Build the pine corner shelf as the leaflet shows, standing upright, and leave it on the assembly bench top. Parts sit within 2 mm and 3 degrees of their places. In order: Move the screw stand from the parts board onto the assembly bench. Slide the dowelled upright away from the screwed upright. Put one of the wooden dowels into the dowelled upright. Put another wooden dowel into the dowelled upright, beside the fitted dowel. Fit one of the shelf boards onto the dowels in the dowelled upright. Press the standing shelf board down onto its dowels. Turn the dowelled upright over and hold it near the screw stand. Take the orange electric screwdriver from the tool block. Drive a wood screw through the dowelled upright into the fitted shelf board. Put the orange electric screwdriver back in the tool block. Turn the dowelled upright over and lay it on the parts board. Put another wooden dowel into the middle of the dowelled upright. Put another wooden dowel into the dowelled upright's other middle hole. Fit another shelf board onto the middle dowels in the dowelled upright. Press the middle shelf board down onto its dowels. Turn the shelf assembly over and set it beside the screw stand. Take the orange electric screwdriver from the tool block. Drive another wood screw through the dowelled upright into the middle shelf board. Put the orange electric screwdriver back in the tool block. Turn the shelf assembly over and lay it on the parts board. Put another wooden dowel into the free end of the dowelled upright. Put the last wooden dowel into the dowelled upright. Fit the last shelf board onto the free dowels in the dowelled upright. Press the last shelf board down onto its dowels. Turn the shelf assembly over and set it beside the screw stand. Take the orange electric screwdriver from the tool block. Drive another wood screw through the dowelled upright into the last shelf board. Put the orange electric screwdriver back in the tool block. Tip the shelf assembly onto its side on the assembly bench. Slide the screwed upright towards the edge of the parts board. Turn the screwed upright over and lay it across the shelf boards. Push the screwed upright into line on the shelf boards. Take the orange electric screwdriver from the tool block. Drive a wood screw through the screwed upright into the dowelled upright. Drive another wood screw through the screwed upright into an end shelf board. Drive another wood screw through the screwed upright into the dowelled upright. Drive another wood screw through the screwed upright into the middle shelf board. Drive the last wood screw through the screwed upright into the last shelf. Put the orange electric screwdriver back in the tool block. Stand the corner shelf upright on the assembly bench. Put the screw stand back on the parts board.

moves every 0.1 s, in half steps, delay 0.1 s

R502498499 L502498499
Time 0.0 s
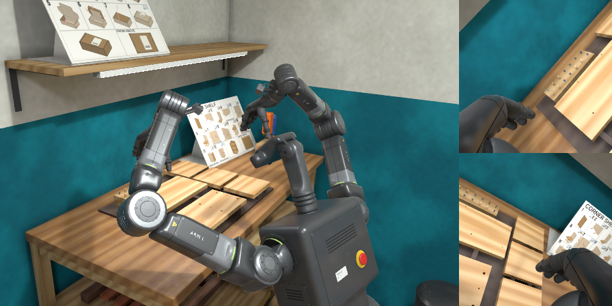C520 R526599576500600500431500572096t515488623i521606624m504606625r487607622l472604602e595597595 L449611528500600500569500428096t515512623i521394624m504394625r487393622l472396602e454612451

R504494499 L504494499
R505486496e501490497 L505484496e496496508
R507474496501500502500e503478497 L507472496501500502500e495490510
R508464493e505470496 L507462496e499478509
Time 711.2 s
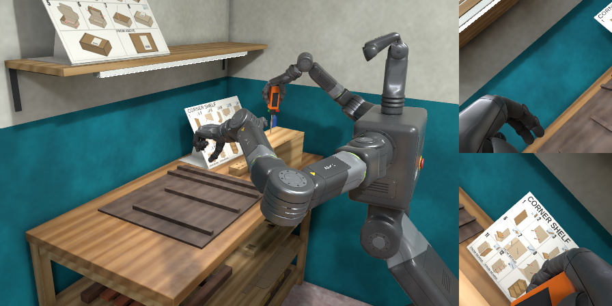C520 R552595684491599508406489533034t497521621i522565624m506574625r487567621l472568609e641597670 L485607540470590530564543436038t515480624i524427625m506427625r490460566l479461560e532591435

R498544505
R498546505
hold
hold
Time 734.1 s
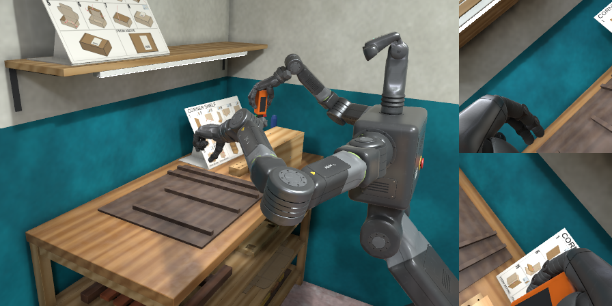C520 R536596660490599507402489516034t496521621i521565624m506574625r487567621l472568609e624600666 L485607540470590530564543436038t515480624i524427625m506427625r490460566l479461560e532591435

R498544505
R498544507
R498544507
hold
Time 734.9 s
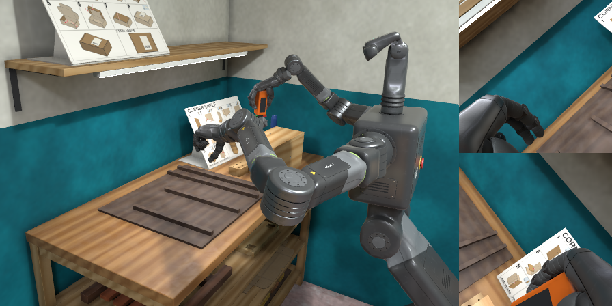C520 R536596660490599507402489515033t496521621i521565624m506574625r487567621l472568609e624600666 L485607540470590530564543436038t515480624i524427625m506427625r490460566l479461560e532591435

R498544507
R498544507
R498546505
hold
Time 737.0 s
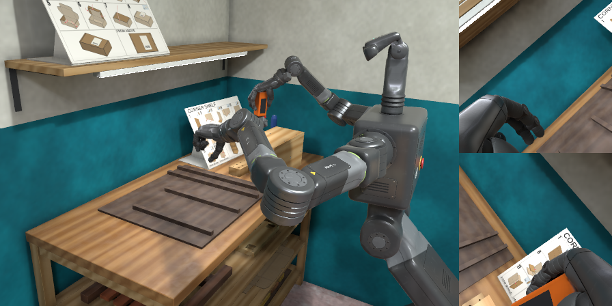C520 R536598660489599507402488515033t494521621i521564624m506574625r487567622l472568609e624601666 L485607540470590530564543436038t515480624i524427625m506427625r490460566l479461560e532591435

R497494510
R496460514494510496500
R502432518497514499500t515528494i499489497
R513428544500522500500t507527493i499485495
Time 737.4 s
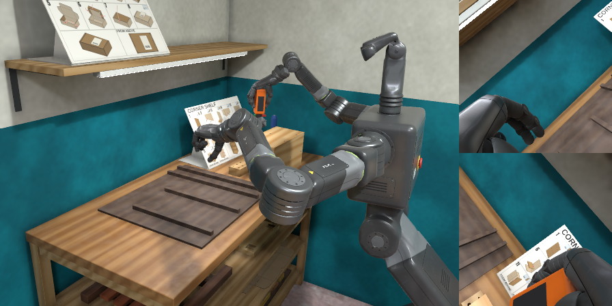C520 R535593663493600505402492518036t505521623i522569625m505575626r487566621l472568609e622598666 L484607541470591530564542436038t515480624i524427625m506427625r490460566l479461560e532591435

R525452572500530500500t504527493i499484495
R530482593500534500500
R531502602499532498500t504526493
R531516602499532498500
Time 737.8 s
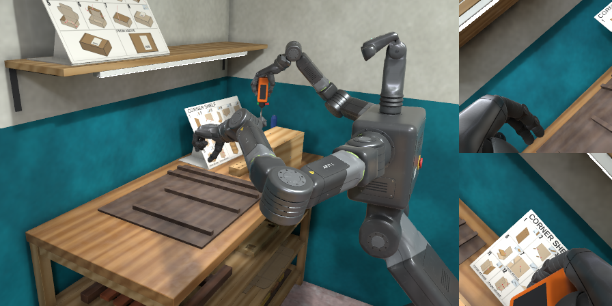C520 R539585678494600506408492538035t503521623i522569625m505575626r487566621l472568609e622591666 L485607540470591530564542436038t515480624i524427625m506427625r490460566l479461560e532591435

R529520598500532500500t503526493
R529526591500532500500
R529532591501532497500t502525493
R528538588501532497500
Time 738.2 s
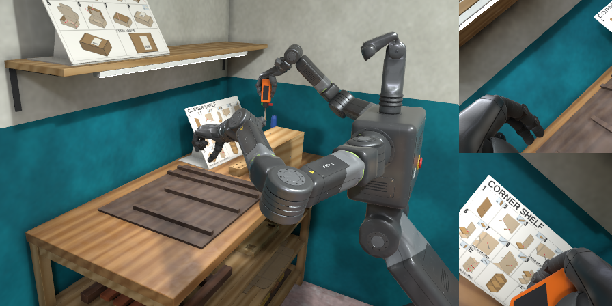C520 R545591699497600506419494559035t501521623i522568625m505575626r487566621l472568609e626592667 L485607541470591530564542436038t515480624i524427625m506427625r490460566l479461560e532591435

R525540586502532499500e516504503
R526548582502532499500
R526554576502532499500
R520560559500528500500t503525494i499487496m500489497
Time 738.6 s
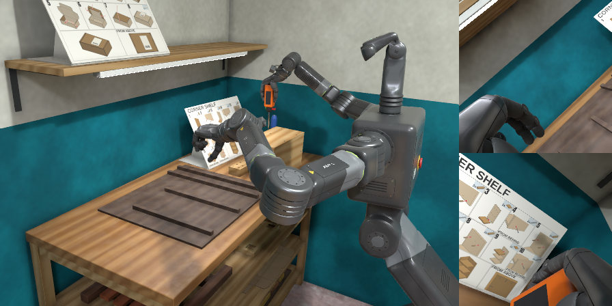C520 R551601717500600506435495576035t500521622i522568625m505575626r487567621l472568609e629593668 L485607541470591530564542436038t515480624i524427625m506427625r490460566l479461560e532591435

R515564544499526498500
R510556522501516497500
R504544505502508499500
R503524497
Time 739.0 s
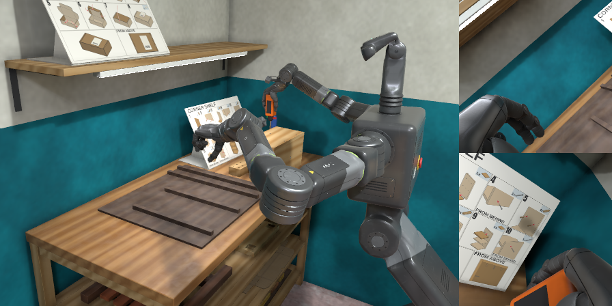C520 R553614725502600506447496585034t499521622i522567625m505575626r487567622l472568609e629597668 L485607541470591530564542436038t515480624i524427625m506427625r490460566l479461560e532591435

hold
hold
hold
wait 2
R493506498501494504500
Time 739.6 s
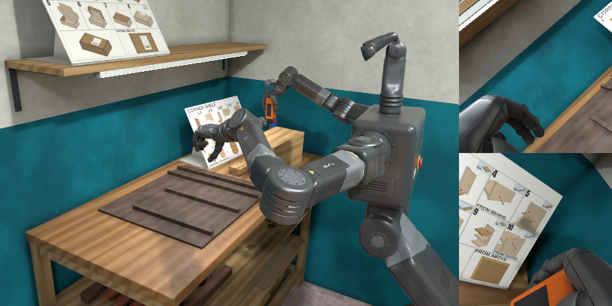C520 R554616725501600506448495585034t499521622i522567625m505575626r487567622l472568609e631599668 L485607541470591530564542436038t515480624i524427625m506427625r490460566l479461560e532591435

R487518498503488508500
R490526497502490506500
R497524499
R501514497
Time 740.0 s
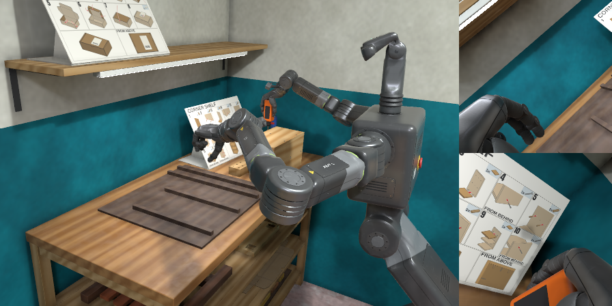C520 R551620725498600507443493582034t499521622i522567625m505575626r487567622l472568609e632602668 L485607541470591530564542436038t515480624i524427625m506427625r490460566l479461560e532591435

R501502497
hold
hold
R501516497
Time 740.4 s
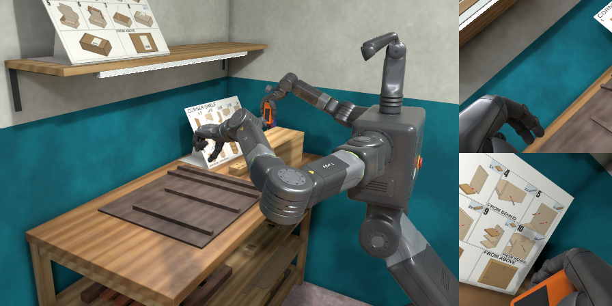C520 R551622725497600507443492582034t498521622i522567625m505575626r487567622l472568609e633603668 L485607541470591530564542436038t515480624i524427625m506427625r490460566l479461560e532591435

R501536497
R501548497
R501542497
R501536497
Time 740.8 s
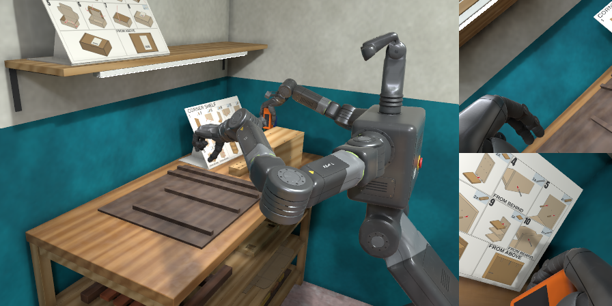C520 R551631725498600507443492582034t498521622i522567625m505575626r487567622l472568609e634606667 L485607541470591530564542436038t515480624i524427625m506427625r490460566l479461560e532591435

R501528497
R501514497
hold
hold
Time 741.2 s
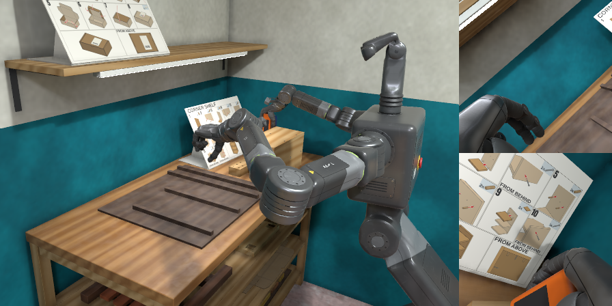C520 R551636725497600508443492582034t498521622i522567625m505575626r487567622l472568609e635609667 L485607541470591530564542436038t515480624i524427625m506427625r490460566l479461560e532591435

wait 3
R501494497
Rm501489497r502498500
hold
hold
Rt502513498i499494499m499495499r500498500
Rt501500500i500501500m499500500r499499500
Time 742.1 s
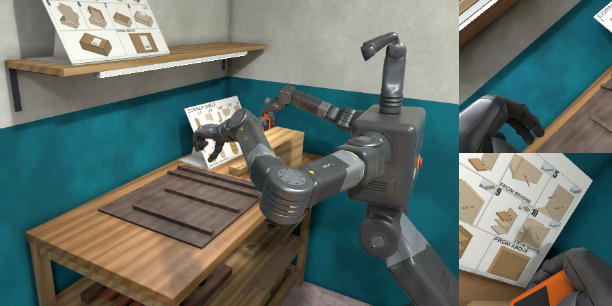C520 R551636725498600508443492582034t498521622i522567625m507574626r488568622l472568609e635609667 L485607541470591530564542436038t515480624i524427625m506427625r490460566l479461560e532591435

Rt501499500m499501500r499501500l500501500
Rt500499500i500502500m500502500r500502499l500502500
Rt500499500i500502500m500502500r500503499l500503500
Rt500498500i500503500m500503500r501503500l500504500
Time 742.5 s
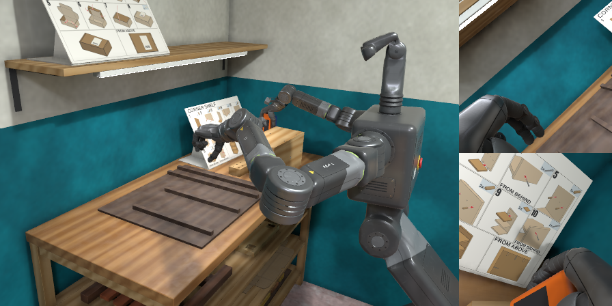C520 R551636725497600508443492582038t498519622i522569625m506577626r487568622l472569609e635609667 L485607541470591530564542436038t515480624i524427625m506427625r490460566l479461560e532591435

Rt507492501i500509500m499508499r501513500l500511500
Rt514492502i499509500m498508499r501513500l501511500
Rt514496502i499507500m498504499l500509500
Rm499498499r500502500
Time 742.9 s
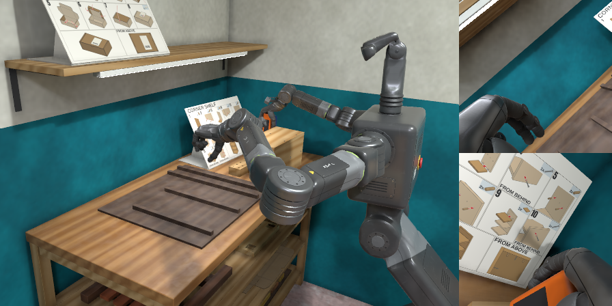C520 R551636725497600507443492582052t504513623i522577625m505584626r488579622l472579610e635609667 L485607541470591530564542436038t515480624i524427625m506427625r490460566l479461560e532591435

Rt505502501m500496500
Ri500501500r500498500
Rt502501500m500498500
R501496497
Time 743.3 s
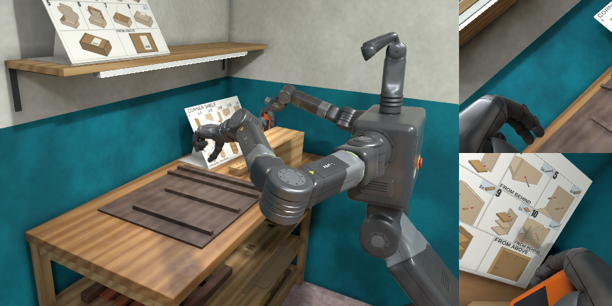C520 R551636725497600507443492582053t514513625i521580625m505581625r488581622l472583610e635609667 L485607541470591530564542436038t515480624i524427625m506427625r490460566l479461560e532591435

R501488497t501501500
R502476499t501501500
R502460499
R501446497e495474504
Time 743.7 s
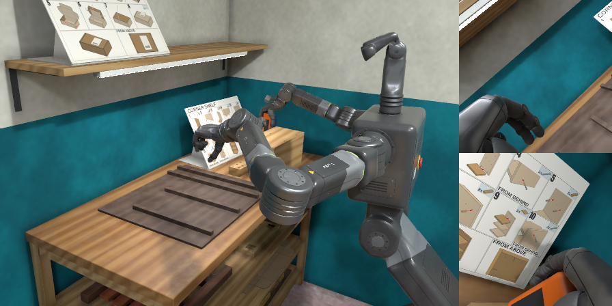C520 R551633725497600507443492582052t515513624i521580625m504580625r488581622l472583610e634608667 L485607541470591530564542436038t515480624i524427625m506427625r490460566l479461560e532591435

R501434497
R502422499
R502424499
R501428497
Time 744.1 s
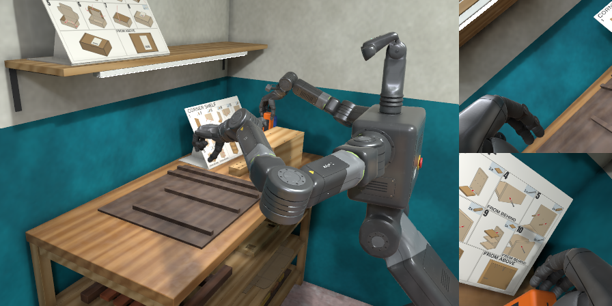C520 R551619725497600507443492582051t515514624i521580625m504580625r488581622l472583610e632602668 L485607541470591530564542436038t515480624i524427625m506427625r490460566l479461560e532591435

R503450497
R504474499
hold
hold
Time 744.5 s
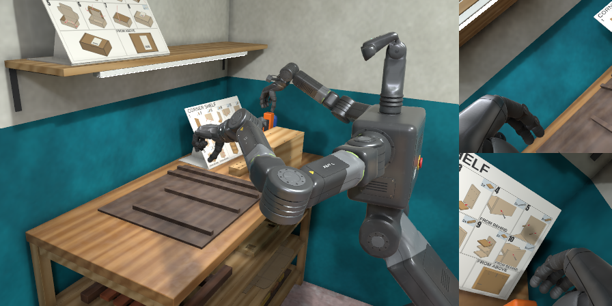C520 R551611725498600507443493582051t515514624i521580625m504580625r488581622l472583610e630598668 L485607541470591530564542436038t515480624i524427625m506427625r490460566l479461560e532591435

hold
hold
R502470495499496498500t500497500i500503500m500503500r500503500l500503500
R504444486497492497500t500491500i500509500m500508500r500508500l501505500
R508438457491486492500m500508500r500509500l501505499
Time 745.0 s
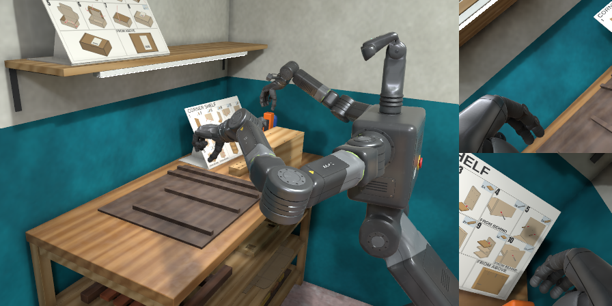C520 R551607724498600507442493581054t515512624i521581625m504582625r488582622l472585610e629597668 L485607541470591530564542436038t515480624i524427625m506427625r490460566l479461560e532591435

R515454427485480488500r500506500
R520490411484476484500l500503499
R520532411484474484500e527518505
R515572427482474485500
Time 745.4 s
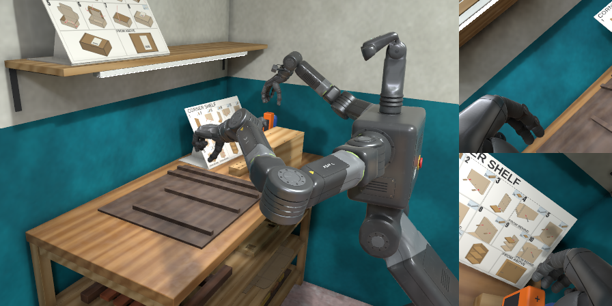C520 R554602709507600498430506571069t515505624i521589625m504589625r488590622l473588610e629593668 L485607541470591530564542436038t515480624i524427625m506427625r490460566l479461560e532591435

R512592449480476486500
R507602470483478487500
R502596489488484489500
R501580497494490494500
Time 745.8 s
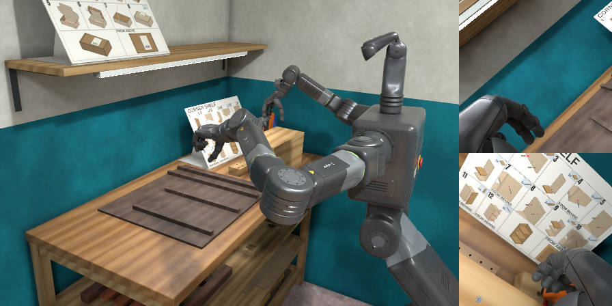C520 R557621699518598488421521557069t515505624i521589625m504589625r488590622l472591608e634601668 L485607541470591530564542436038t515480624i524427625m506427625r490460566l479461560e532591435

R501558497
R503530497
hold
R502496499
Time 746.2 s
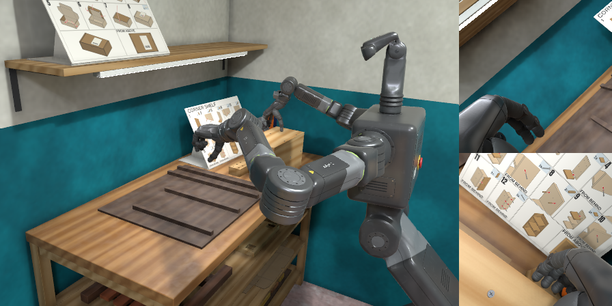C520 R557632699520597487420524554069t515505624i521589625m504589625r488590622l472591608e635606668 L485607541470591530564542436038t515480624i524427625m506427625r490460566l479461560e532591435

hold
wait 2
R507498496
R512498492
R516498490
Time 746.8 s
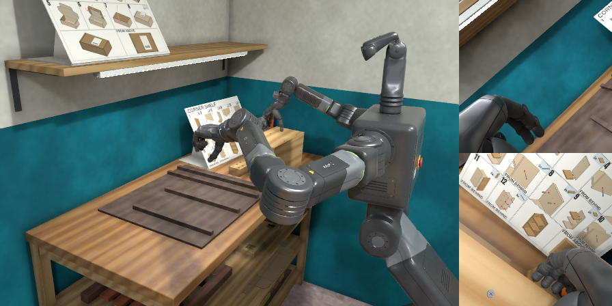C520 R557632699520597487420523555069t515505624i521589625m504589625r488590622l472591608e636606668 L484607541470591530564542436038t515480624i524427625m506427625r490460566l479461560e532591435

R515496488498502501500
R515498488497502499500
R517498488i500498501
R517498488
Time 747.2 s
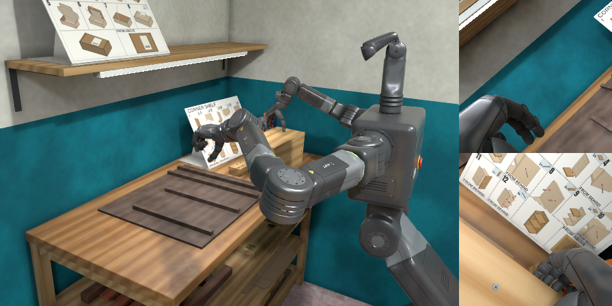C520 R559631697519597486420524555071t515505624i521591625m504591625r488590622l472591608e639607668 L484607541470591530564542436038t515480624i524427625m506427625r490460566l479461560e532591435

R517498488
Ri500496501m500497501
hold
Ri500495500m500496500
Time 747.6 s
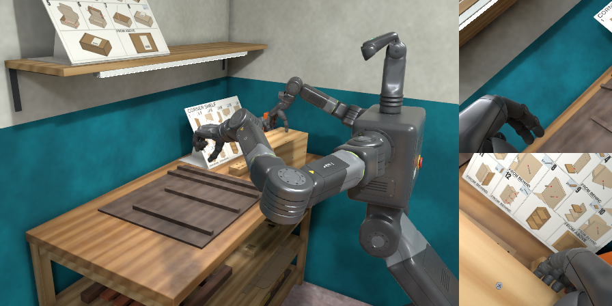C520 R562631696520597486420524555072t515504624i521592625m504591625r488590622l472591608e642607668 L485607541470591530564542436038t515480624i524427625m506427625r490460566l479461560e532591435

Ri500494500
hold
R502498495i500495500m500497500 Lt500503501i500495501m500498501r500500501
Lt499513502i499485502m500490502r500502512l500501504
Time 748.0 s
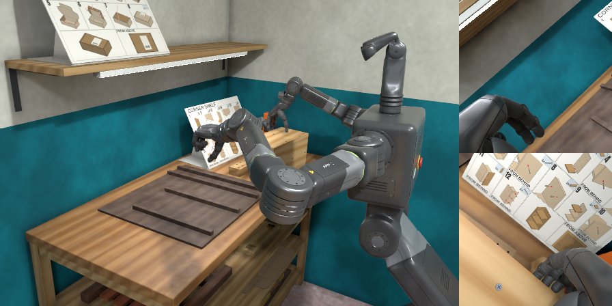C520 R562631696520597486420524555070t515504624i521590625m504589625r488590622l472592608e642607668 L484607541470591530564542436038t515480624i524427625m506427625r490460566l479461560e532591435

Lt500524500i498475500m499478501r498491538l501500525
Lt500527498i497475498m498472500r497461553l497477546
Lt500521497i498482497m498477499r496435542l492442540
Lr498449519l492437518
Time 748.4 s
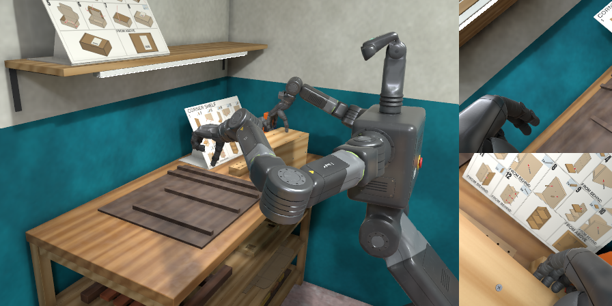C520 R562631696520597486420524555069t515504624i521589625m504588625r488590622l472591608e642607668 L485607541470591530564542436082t515501625i522403626m505406627r489452604l480461586e532591435

Ri501496500m500499500 Lt500504499r501468500l496462499
Lm500499499r501487497l500486495
R501494497 Lt500493501i500503501m500503499r501498498l501511503
R498472501 Lt500488501i500508501m500508499r500508500
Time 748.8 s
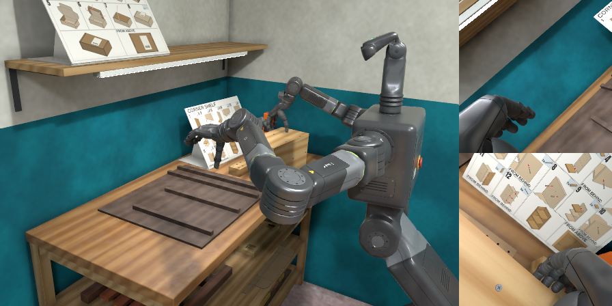C520 R562631696520597486420524555069t515504624i521589625m504589625r488590622l472591608e642607668 L485607541470591530564542436096t515512623i521394624m504394626r487396622l472401605e532591435

R494448502 Lt500488501i500512501m500512500r500512500l500506503
R492424503502496506500m500501500 Lt500487500i500509500m500513500r500512500l500503501
R493414498506494513500i500502500 L501498496t500487500i500505498m500513500r500512500l500507501
R499412479509490520500i499503500e521476506 Lt500487500i500507499m500512500r500512500l501510500
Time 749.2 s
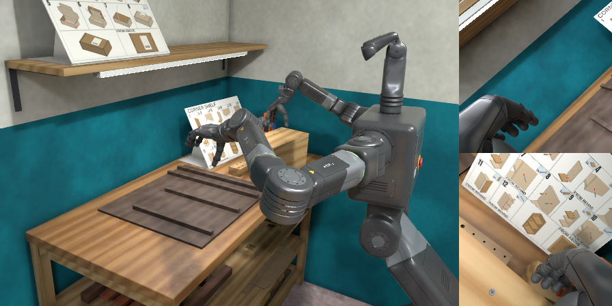C520 R561622696519597487419523554067t515504624i522586625m504588625r488590622l472592608e638604669 L485607541470591530564542436077t515499624i521407627m504406625r488407622l472409609e532591435

R510420456511486526500 Lt500489500i500510500m500512500r500512500l500508499
R519430438514484529500i500502500 Lt500496500i500512500m500510500r500505500l500501499
R522438427515484531500i500501500 L503496497t500497500i500510500m500505500r500505500l500501500
R524448422512486530500 Lt500498500i500505500m500503500
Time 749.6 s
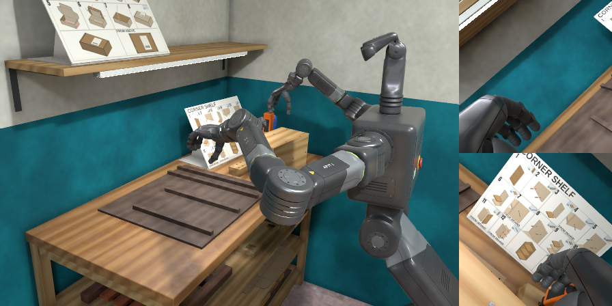C520 R561606689502600496412504548069t515504624i521588625m504589625r488590622l472592608e646600670 L485607540470591530564542436051t515485624i521417626m504420625r488421622l473421609e532591435

R525454419512486530500 Lt500496500i500502500l500501500
R525456418512484530500 Lt501481497i500509499m500506499
R526458417512484530500 L502498499t500497500i500503500m500501500
R524462422511484526500 L501498497t500503500i500499500
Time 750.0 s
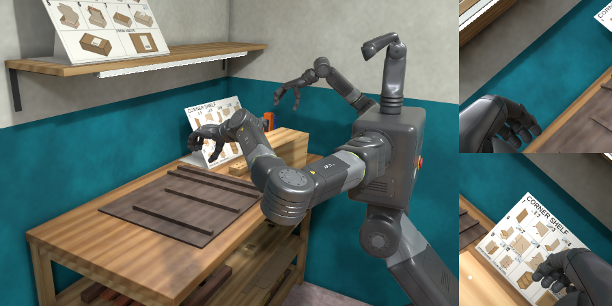C520 R565596673480598506409480537069t515504624i521589625m504589625r488590622l472592608e660600669 L485607540470591530564542436040t515479624i521424625m504424625r488423622l473421609e533591435

R521468432508486525500 Li500496500
R515472446507490521500
R512476460505492515500
R505484477503494508500
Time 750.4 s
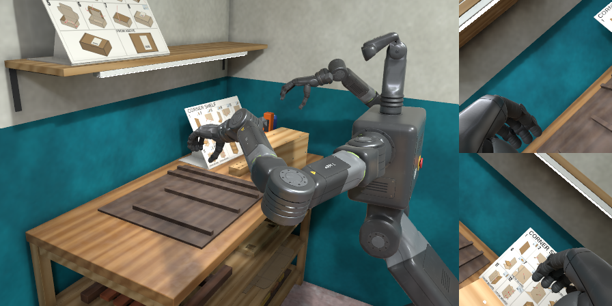C520 R569589658462592511412461526069t515504624i521589625m504589625r488590622l472592608e672596666 L485607540470591530564542436043t515482624i521424625m504424625r488423622l473421609e533591435

hold
hold
hold
hold
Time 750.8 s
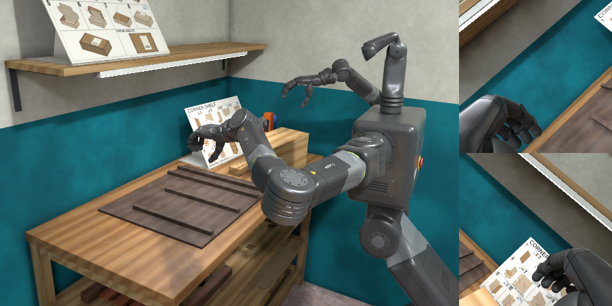C520 R570587655459591511412458523069t515504624i521589625m504589625r488590622l472592608e674595666 L485607540470591530564542436043t515482624i521424625m504424625r488423622l473421609e533591435

L502498499
R501500502
R499502504
hold
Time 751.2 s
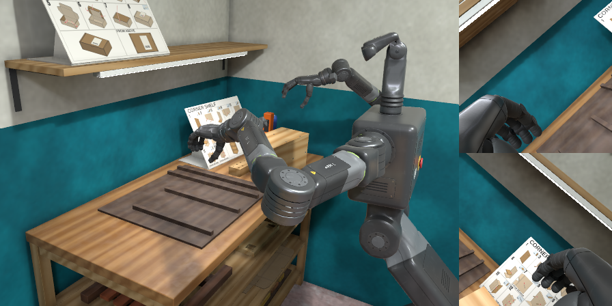C520 R570587656459591511412458523069t515504624i521589625m504589625r488590622l472592608e674595666 L485607540470591530564542436043t515482624i521424625m504424625r488423622l473421609e533591435

hold
hold
B499500497
B495498489
B489496476
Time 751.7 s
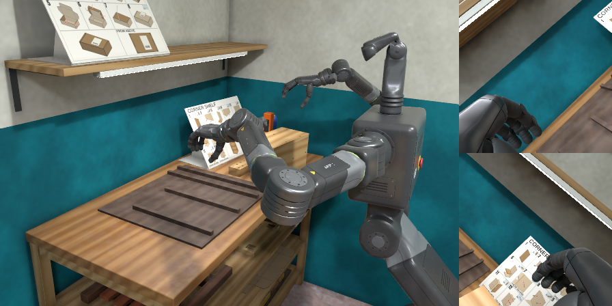C520 R571587656459591511413458524069t515504624i521589625m504589625r488590622l472592608e675595665 L485607541470591530564542435043t515482624i521424625m504424625r488423622l473421609e533591435

B484495463
B479493451
R508496497 B474492442
B470491434
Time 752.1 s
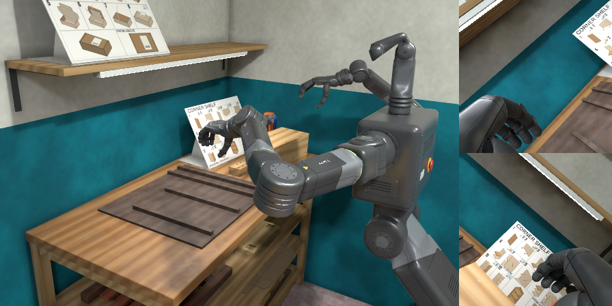C520 R593587660461591516416458534069t515504624i521589625m504589625r488590622l472592608e694595658 L494607555474591533556542428043t515482624i521424625m504424625r488423622l473421609e529591443

B468491428
B466490423
B466490422
R499498498 B466490423
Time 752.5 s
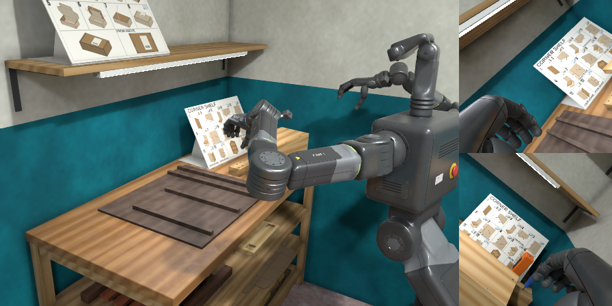C520 R634587660465591524425458552069t515504624i521589625m504589625r488590622l472592608e732595638 L515607579482591538539542418043t515482624i521424625m504424625r488423622l473421609e526591461

B467491426
B469491430
B473492438
B477493447
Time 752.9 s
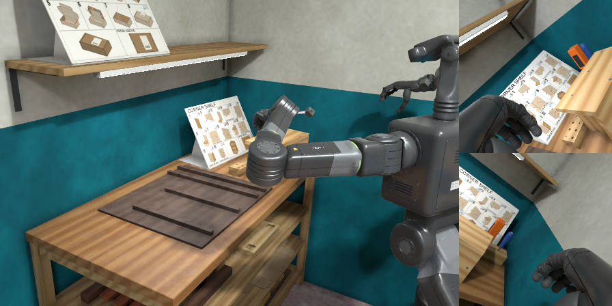C520 R675587651471591531438458566069t515504624i521589625m504589625r488590622l472592608e765595607 L541607598490591541520542412043t515482624i521424625m504424625r488423622l473421609e525591481

B481494456
B486496468
B492497482
hold
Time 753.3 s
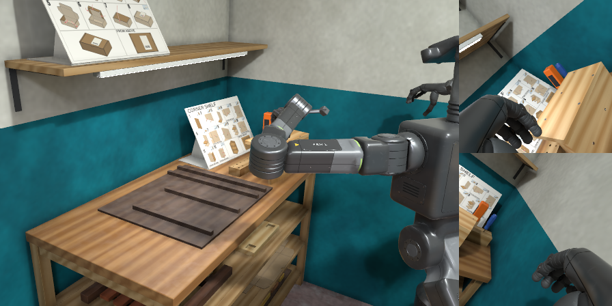C520 R695587642474591534447457573069t515504624i521589625m504589625r488590622l472592608e782595586 L557606605495591542510542410043t515482624i521424625m504424625r488423622l473421609e527591493

hold
hold
L498500501
hold
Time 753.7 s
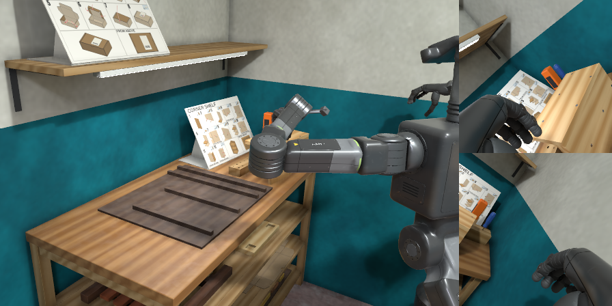C520 R696587643475591534447458573069t515504624i521589625m504589625r488590622l472592608e783595584 L557607606495591542509542410043t515482624i521424625m504424625r488423622l473421609e528591494

hold
hold
hold
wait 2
L499502504501498496500
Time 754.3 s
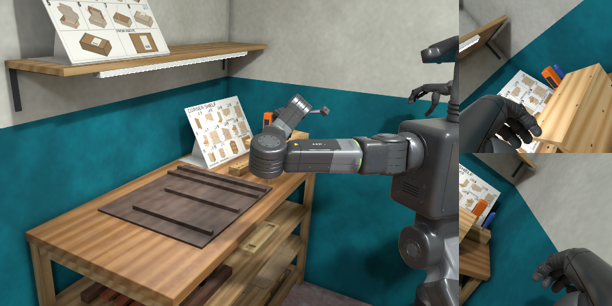C520 R696587643475591534447458573069t515504624i521589625m504589625r488590622l472592608e783595584 L557607606495591542509542410043t515482624i521424625m504424625r488423622l473421609e528591494

L498508513502496487500
L494516521504494480500
L492522526504492473500e500522513
L490530531504488467500e500530513
